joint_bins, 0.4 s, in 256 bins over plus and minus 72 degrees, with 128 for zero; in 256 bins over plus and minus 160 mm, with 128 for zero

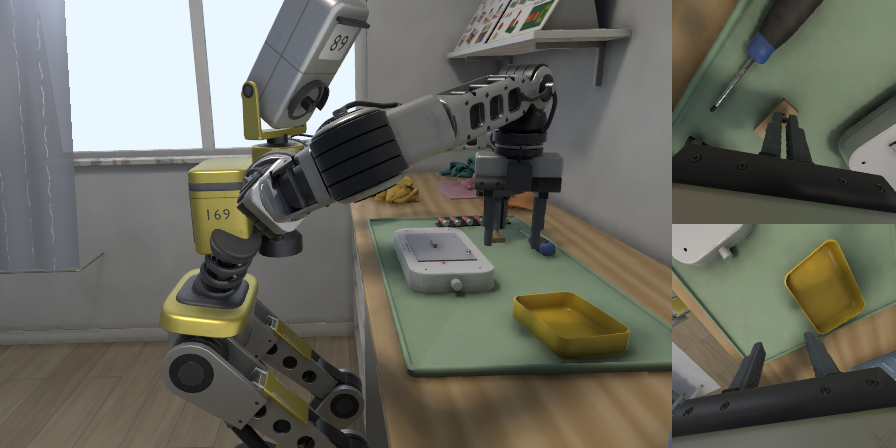R joints 134 62 -114 103 113 -101 -35, 398 -311 163, -1 0 -100, 96 -28 -1, 52. L joints 93 27 -86 71 91 -97 -17, 543 158 48, 0 0 -100, -87 -49 0, 8. Torso joints 233. Base. Camera 136 -999 383, 1 96 -27, 100 -2 -2

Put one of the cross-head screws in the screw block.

128 128 128 128 128 128 128 121 127 129 128 129 128 129 128 0 128 128 128 128
